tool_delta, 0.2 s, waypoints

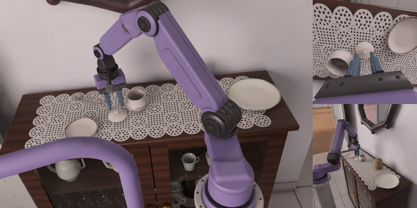R -200 709 853, 0 100 0, -94 0 -35, 31. Camera 771, -5 65 76, 100 8 0

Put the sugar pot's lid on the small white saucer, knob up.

R500500522
